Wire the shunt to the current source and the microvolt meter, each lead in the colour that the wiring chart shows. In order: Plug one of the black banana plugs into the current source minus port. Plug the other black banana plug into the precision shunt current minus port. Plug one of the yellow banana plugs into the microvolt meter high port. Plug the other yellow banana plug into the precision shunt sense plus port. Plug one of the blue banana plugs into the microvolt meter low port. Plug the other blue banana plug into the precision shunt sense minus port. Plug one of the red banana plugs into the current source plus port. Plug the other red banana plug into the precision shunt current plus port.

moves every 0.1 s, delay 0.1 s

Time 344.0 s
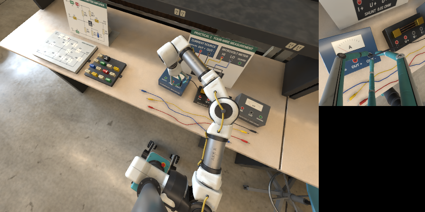C569 R537684361534594502514497401025t500481700i516510699m484509699e562615285

R506497501504532523500t500501500i499499500m501499500
R505497500504526519500t500507498i492495497m508496497
R503497499503519513500t500502500i498499500m501499500
R501498499t500503501i497499501m502499501
R499498500501504503500t500502501i499499502
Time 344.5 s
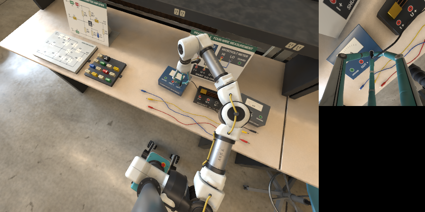C569 R537683362505600499474500404017t500484699i512507699m487507698e573620283

Rt500505500i496498500m503498500
Rt500505500i495497500m504498500
Rt500505500i495497500m504498500
Rt500505500i496497500m504498500
Rt500505500i499500500m504498500
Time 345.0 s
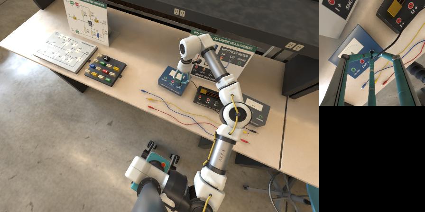C569 R537683362503600499472500404005t500492700i507504700m491505699e575621283

Rt500504499i495497498m504498499
R498500499t500510495i485491493m513492494
Rt500514493i479487490m518489491
Rt500515494m518489492
R499501499
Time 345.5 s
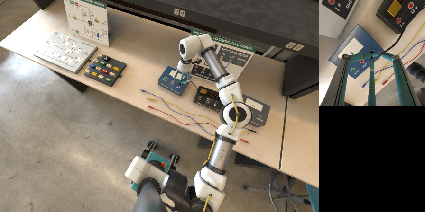C569 R537683362503600499472500404002t500494699i506503699m493504699e575621283

R499503499m518490492
R499506499
R499509499t500516494i478487490m521488491
R499511500t500518493i475486488m523487489
R499513500t500520491i473485486m526485487
R499514501
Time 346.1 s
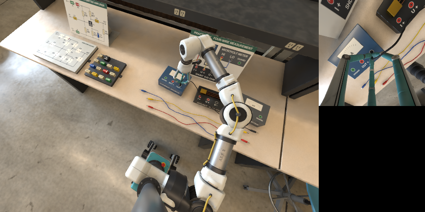C569 R538684362503600499472500404001t500494699i506503699m493504699e576622284

Rt500520492
hold
hold
R498504500
R498500500
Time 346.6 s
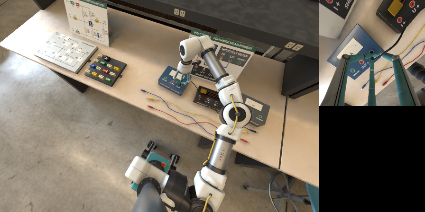C569 R538685363503600499472500404001t500495698i506503699m493504699e576622284

R498498500
R498497500
hold
R498497499
Rt500513495i480489491m518489492
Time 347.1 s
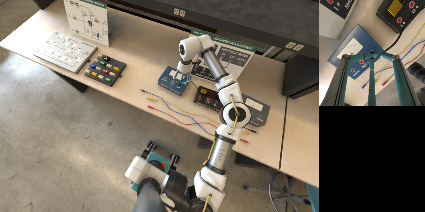C569 R537684362503600499472500404001t500495698i506503699m493504699e575622283

hold
hold
Rt500514495
hold
R498497499
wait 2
Rt500512495i482491492m517490492
Rt500505498i491495496m509495496
Rt500498500i500501499m501499499
Rt500495501i503503500m498501500
Rt500495501i503503500
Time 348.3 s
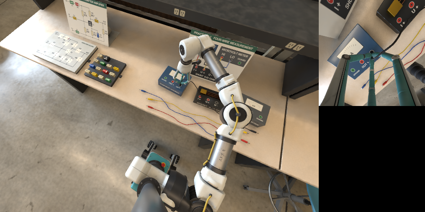C569 R537684361503600499472500404003t500493699i507503700m492505699e575621283

hold
R499495500t500495500i505503500m496503500
R500487499t500491500i508504500m492505500
R505475494
R513465488i504502500
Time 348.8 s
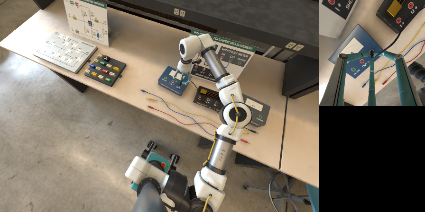C569 R537682362503600499472500404020t500483700i514508699m487508699e575621283

R526461479500499500500
R539463469500497500500e533478473
R550470462499489499500e543482466
R557477456499478498500
R560485454498467498500
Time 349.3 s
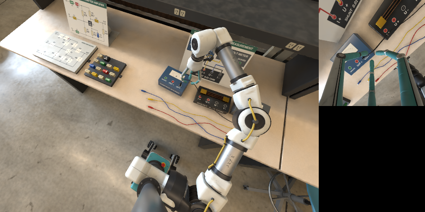C569 R550668352504600499476500403028t500479700i518510700m483510699e585612273

R560491454498460498500
R559495456497456498500
R557498457496455497500
R555500459496455497500
R554502460496455497500e533504456
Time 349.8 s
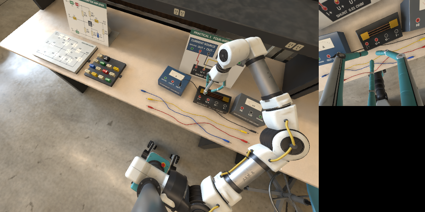C569 R573664336506600500525499403028t500479700i518510700m483510699e606612255

R553504462496455497500e529501454
R551504463495454497500e526503455
R549505464495454497500e524509460
R549506466494455497500
R548506467494455497500
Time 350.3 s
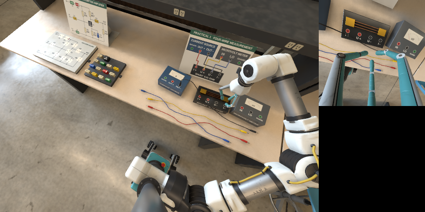C569 R599666318511599500584491446028t500479700i518510700m483510699e619614236

R547507468494455497500
R546508469494455496500
R545510470494455496500
R545512471493455496500
R544514471492455497500e511515466
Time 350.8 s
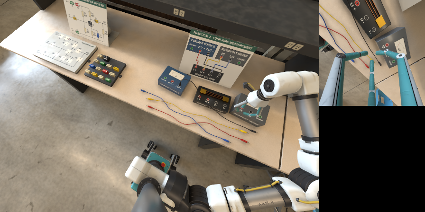C569 R620670305515599501598485509028t500479700i518510700m483510699e627621220

R543517472492455497500e510516465
R542521473492455496500e508515467
R541527474492455496500
R540535475491456496500
R536541479492463497500
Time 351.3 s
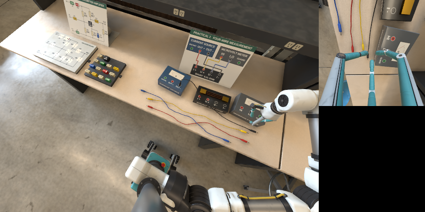C569 R639678293519598502570485569028t500479700i518510700m483510699e631627206

R528545483495473497500
R519543489497485498500
R511537493499493499500
R505526497
hold
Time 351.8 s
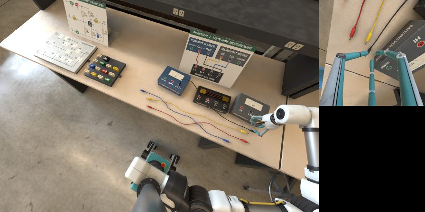C569 R650694287522598502540490591028t500479700i518510700m483510699e633636197

R498504500
hold
hold
hold
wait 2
R500507500494500494500
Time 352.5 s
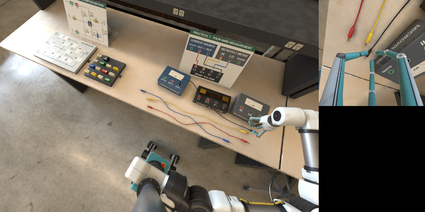C569 R651700286522598502539489591028t500479700i518510700m483510699e633637196

R501515501489501489500
R501522502488501487500
R501522502490501489500e499497523
R501519499
R500514499t500504500i498499500m502499500
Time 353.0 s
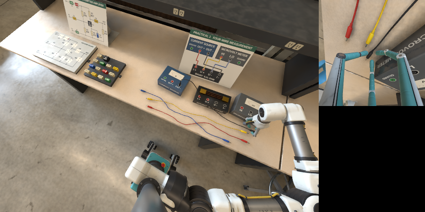C569 R653707286534593489539496592028t500479700i518510700m483510699e633637204

R499509499t500506500i496498500m504498500
Rt500506499m504498500
Rt500506500i500498502m504498500
Rt500505500i501498502m504498500
Rt500499500i501498502m504497500
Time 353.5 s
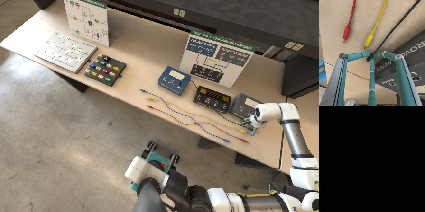C569 R654709287536593489539496592014t500487700i509508698m487508699e634637206

Rt500504498i500497500m504497498
Rt500512495i491492496m513491494
Rt500520493i483488492m520487490
Rt500521492i481486491m520485490
Ri482486491m515484492
Ri483485491m514483492
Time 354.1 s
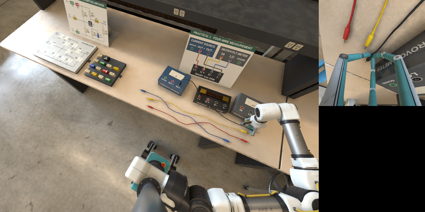C569 R654710286536593488539497592006t500489698i505506697m495508697e634637206

Rt500519493
hold
Ri484485491m513482492
hold
hold
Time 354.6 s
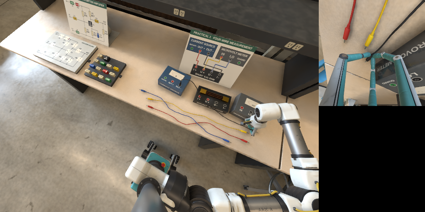C569 R654710286536593488539497592006t500489698i504506697m495507697e634637206

Ri485484491m512481492
R499497498
R497488497
R492475496502499500500
R484460497505498500500t500514496i495489497m505486496
